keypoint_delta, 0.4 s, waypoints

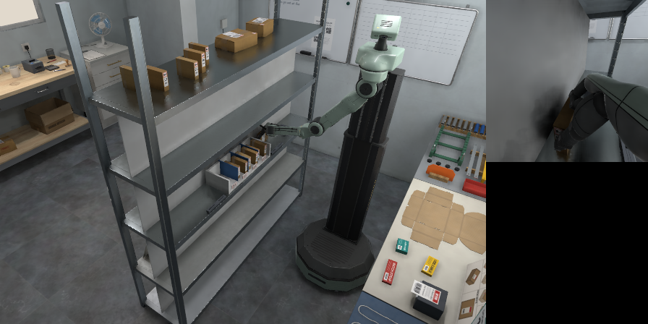R 145 1358 2253, -46 78 42, 50 -16 85, 76, tips 10 0 150, 27 50 77, 5 140 148, -13 45 71. Base. Camera 1440, 0 58 81, 100 -1 0

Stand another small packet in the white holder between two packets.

R505494498506498507485503485t501508501i500499501m501490503r500500501 B500500500
